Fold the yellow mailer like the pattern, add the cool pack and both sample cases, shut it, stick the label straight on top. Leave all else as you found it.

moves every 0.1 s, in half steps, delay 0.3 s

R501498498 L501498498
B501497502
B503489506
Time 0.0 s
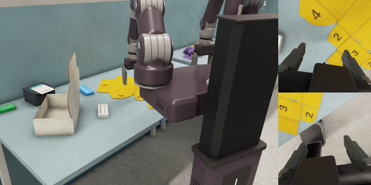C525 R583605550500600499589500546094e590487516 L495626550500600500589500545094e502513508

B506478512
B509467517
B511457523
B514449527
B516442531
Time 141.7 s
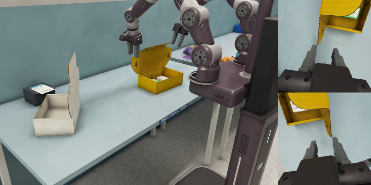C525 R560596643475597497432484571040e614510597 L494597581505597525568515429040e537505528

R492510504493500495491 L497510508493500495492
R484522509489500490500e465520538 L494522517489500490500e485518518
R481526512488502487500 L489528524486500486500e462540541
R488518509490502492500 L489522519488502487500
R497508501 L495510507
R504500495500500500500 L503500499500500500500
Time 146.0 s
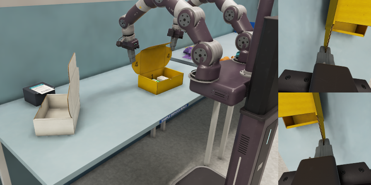C525 R555605645485598486432500573002e604515608 L493608586515598514570500428002e528516538

R529510461508544507500 L535502468512454509500
R519510466497554501500 L529500479503446497500
R510508467492564499500 L527500491501436492500
R507506462492572499500 L532500493499428491500
R506508453492582499500 L544498495500420494500
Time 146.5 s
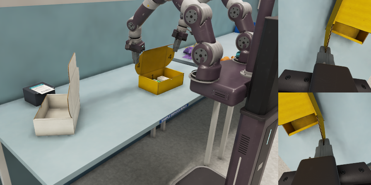C525 R560605639476597497456492590002e609507600 L499608581504597525588509453002e536508531

R500508447493586502500e496476464 L549498499502414494500e527488497
R492506446494588504500 L551500506502412494500
R485506448494588504500 L548500513504412495500
R478506454494582506500 L544500518505420498500
R476506460495572507500 L537500522505428498500
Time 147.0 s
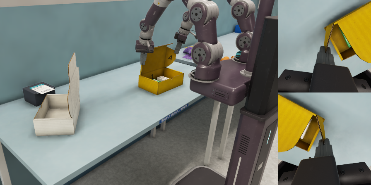C525 R560606628477597511530496595002e610501590 L509608580489597524596504526002e546502529

R482506468497556508500 L529500519505444498500
R489508473500538506500 L519502513504456501500
R501516479507520509500 L513508500504470508500e514506509
R511520481514506514500e504502482 L511514493506482513500e517508500
R518524479515500516500 L515516488512494513500
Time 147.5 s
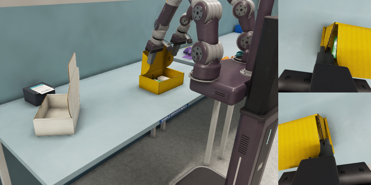C525 R555606620481596523579501562002e606500583 L518609584477594524568498573003e553501531

R518524479514496514500 L515518482514502516500
R521526476514494514500e520522486 L514518479515506516500e533546444
R520526480515492512500 L510520478513506517500
R516524486513492511500e509516493 L503518486511504517500e513522481
R517522493512494507500e497508501 L503516486508504513500e498498512
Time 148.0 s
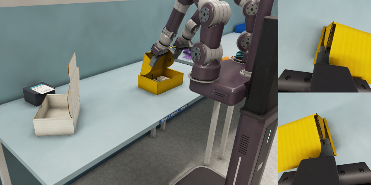C525 R559610616468587537579502562002e612504577 L521613581464587533565498576002e560508523

R516522497512494507500e491504501 L505516491508506513500e495496519
R515526495516492510500e490508505 L506520489511508517500e497510514
R513526492516492510500e485512507 L506520489511508517500e497516514
R509518493511494506500e485514505 L505512493509506512500e499514508
hold
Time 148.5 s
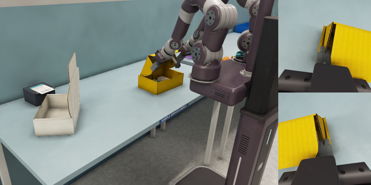C525 R562615614457578545574501567002e614507575 L522617578455578544569499572002e562512520

L502498501
hold
L502498501499500502518
hold
hold
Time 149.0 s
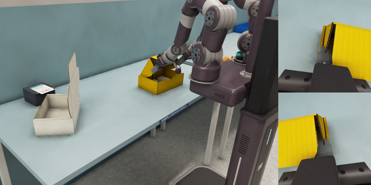C525 R563617613452573549572500570002e611510576 L523619577452573549572500570002e562514522

L500500500
R500504500 L501498496497502501500
L509492482483510507500
L513482464467518514487
L504468453453522513500
L491458448445522506494
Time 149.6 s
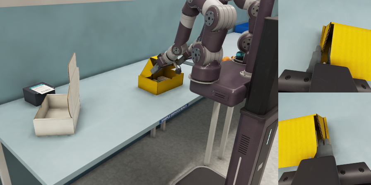C525 R563617613452573549572500570002e611510576 L523619576451573548573503569020e563513522

L490452462449520499500
L494452481463516495500
L498452493470514494500
L499454496475516493500
L501464504479530488500
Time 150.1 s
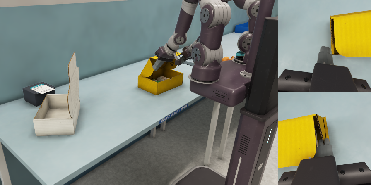C525 R563617613452573549571500570002e611510576 L523608566455585525583531546000e562496522

L499472515483542488500
L496474524488550487500
L496476528488554487500
L499480532486558486500
L504486537485562484500
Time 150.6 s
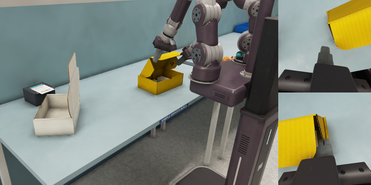C525 R563617613452573549571500570002e611510576 L523599567466592518593530521000e562492518

L505492540485566482500
L506498543485568482500
L506502543485568484500
L505510540488556487500
L502518535491542490500
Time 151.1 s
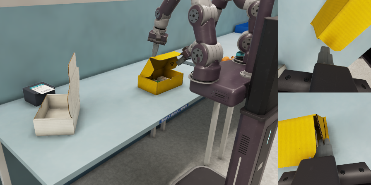C525 R563617613452573549571500570002e611510576 L522595577492598517591514461000e555494524

L503518522496524494500
R503502499498502499518 L502514507
L503508499
hold
hold
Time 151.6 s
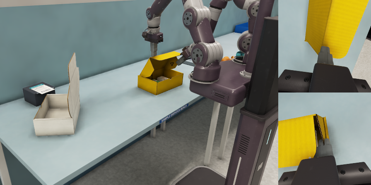C525 R563617613452573549571500570002e611510576 L523598586507599508570501428000e549500534

R504498499501498498500
R518490492508490484500
R533482484513480469487
R541472493511474453500
R539464510505474444494
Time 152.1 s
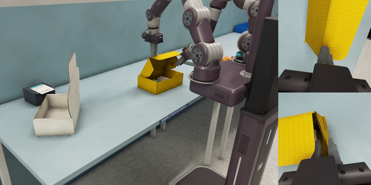C525 R564618613454574549571498571020e611509575 L523599586507599508570501428000e549500534

R528460512498478453500
R514458507493484466500
R506454502492486474500
R504452501494488476500
R490446486493494491500
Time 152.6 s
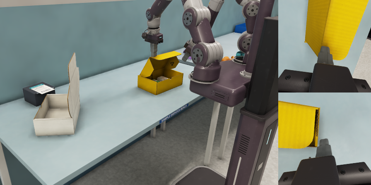C525 R572610613474585546550471582000e614498575 L523599586507599509570501428000e549500534

R472438466490506511500
R449450454489516524500
R428478446491518526500
R417506440492518527500e465514490
R419522437492518529500e457524489 Le501502498
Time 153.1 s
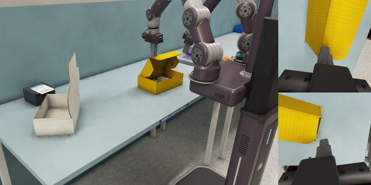C525 R569595609479590537544475586000e623491570 L523599586507599509570501428000e549500534

R439532450494514523500e457526491
R471538475497506514500e465526496 Le500500500
R487538489501502509500e475528499 Le500498500
R490534492504500508500 L501500498
R492522493504498506500
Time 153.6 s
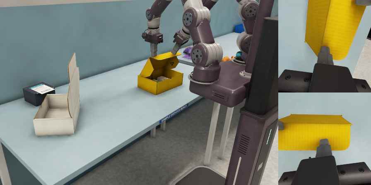C525 R551599596466587536560490579000e613497568 L523599585507599509570501428000e549501533

R498510495
hold
hold
hold
hold
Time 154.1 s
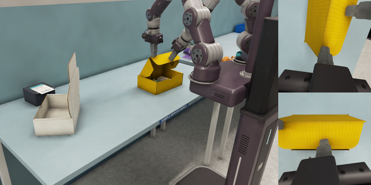C525 R548605595462584539560491579000e610501567 L523599585507599509570501429000e549501534

L495496530497500503500
L490496562494500506500
L505510576494498506500
L525526573495498507500
L544540561495500509500
R503498499 L551544546495500507500
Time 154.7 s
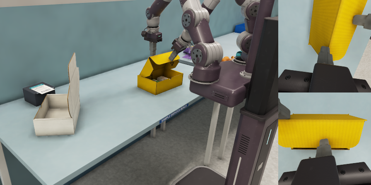C525 R548605595462584538560491579000e610501567 L521599594505600505570501429000e548504538

L537534526499500504500
R501502498 L518522504
R499514491503500503500 L512520491
R500526483507500505500 L514520484
R500536481508500507500 L517520483
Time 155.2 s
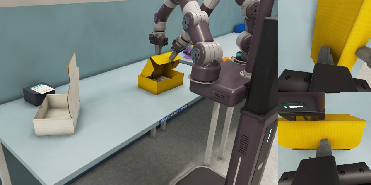C525 R549606595462584538560491579000e610501567 L531608606499600501570501429000e552512551

R501542479507500509500 L518520481
R500544483507498509500 L516520485
R500538487507498509500 L516518486
R498524493 L510510489
L506504494
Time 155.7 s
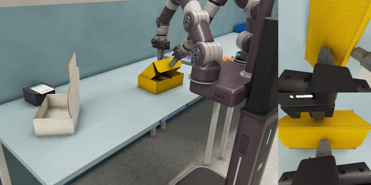C525 R549615591457579544561489578000e608510564 L534614602499600502570502429000e553512551

hold
hold
R496502501500504500500 L502504501500504500500
R491504501500508500500 L501508503500508500500
R491506501500506500500 L502508501
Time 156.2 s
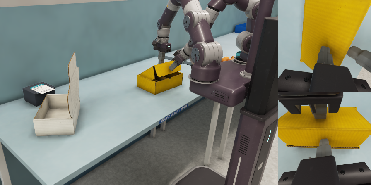C525 R549618590455577545561489578000e607513563 L535615601499600502570502429000e553512551

R492506499 L503508497
R496508499 L506506496500502500500
R499510497 L506504494
hold
hold
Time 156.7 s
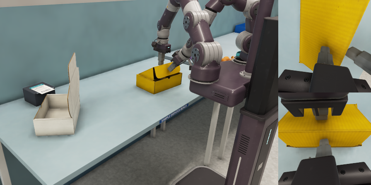C525 R547620590457577547564489576000e604514563 L535617602499600502567502426000e553513552

L501500496
hold
hold
hold
hold
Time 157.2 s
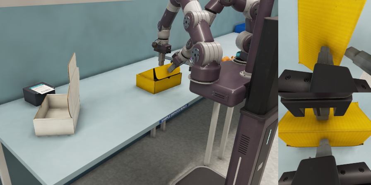C525 R547621590457577547564489576000e603515562 L535617601499600502567502426000e553513552

R503508497 L503500499498498499500
R505516493
R507522492 L500498500
R507522492
R504522495
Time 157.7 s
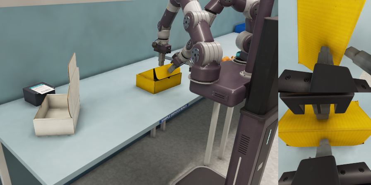C525 R548623589457577547564489576000e603516562 L535618601499600501567501426000e553513553

R501522498
R497518503
R495512507 L503500499
hold
hold
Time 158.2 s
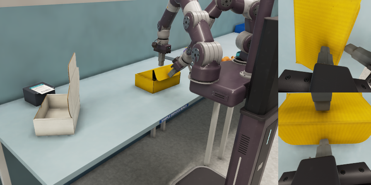C525 R548629589457577547564489576000e600521562 L535618601499600501567501426000e553513553

R503500499
hold
R500498500 L497498503
R499490502500498500500 L482504521500498500500
R499482504 L466510541
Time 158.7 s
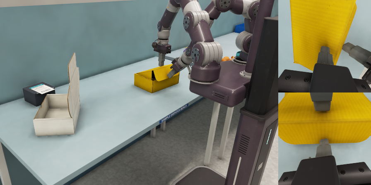C525 R547630589457577547564489576000e600522562 L535618601499600501568501426000e553513553

R499478504500498500500 L459520549
R499482504 L463526544502498501500
R495488507 L478520526
R493494508 L493508508502500501500
R490500509
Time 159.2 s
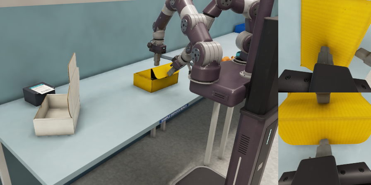C525 R547626590456577546563489577000e602519563 L527622611500600501569501427000e548522559

R490504509
R490504511
R492502510
R496500505
R497498501
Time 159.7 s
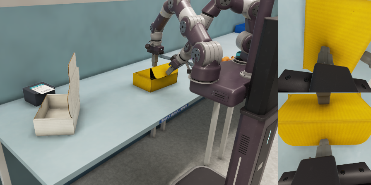C525 R545626593457577546563489577000e600520564 L526623612499600502569502427000e547523560

hold
hold
hold
R501480498518472485500
R501464498534442470520
R497462503543426458500
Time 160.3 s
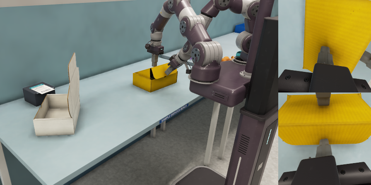C525 R544627594457577546563489577000e600520565 L526623613499600502569502427000e547523560

R495470509547422453530
R491476512547422451500
R489476513547422453500
R490482509543426456500
R493488508538436460500
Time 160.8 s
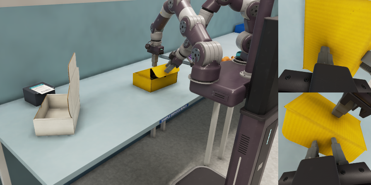C525 R543620594455576546513455588047e600514565 L526623612499600502569502427000e547523560

R493502508523462477500
R492514510509486493500 L498502499
R495512507 L481502519506500506500
L462502540511500510500
L455506550514500514500
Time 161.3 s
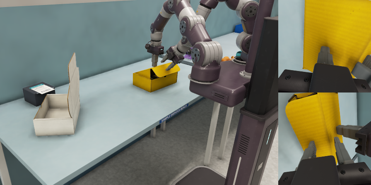C525 R541617597455577546448436557048e598511567 L526623612499600501569502427000e547523560

L455510550515500516500
L457518548515500516500
L461528543512500513500
L475544527508500507500
L491554512
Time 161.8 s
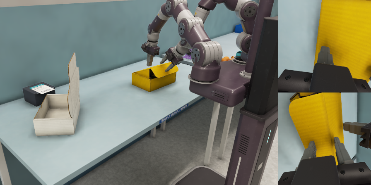C525 R540618598455576546447436555048e596512568 L517625622491599510568514428000e545529563

L506540496
L513516488
R497502503 L514506486
R490504509
R488506515
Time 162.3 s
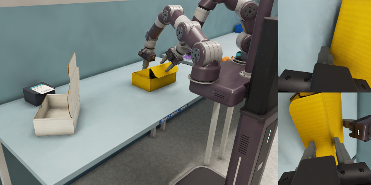C525 R540618598455577546447436556048e597512568 L512635628485598516567522429000e543537566

R488504515
R490504511
R490504509
hold
hold
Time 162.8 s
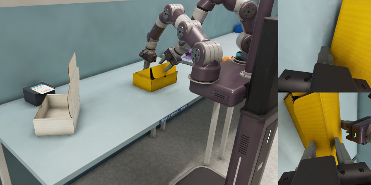C525 R538620601455577546447436556048e595514569 L513636627485597517567522429000e543537566

hold
R500506500
R500512500500498500500e488510504
R503516499e488512504
R503514497e492508499
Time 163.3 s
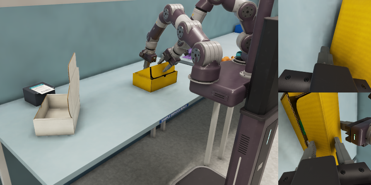C525 R537621602455577546447436556048e594515570 L513636627485597516567522429000e543537566

R510508489e498504495
R517504483
R518510481
R517520483
R513532488
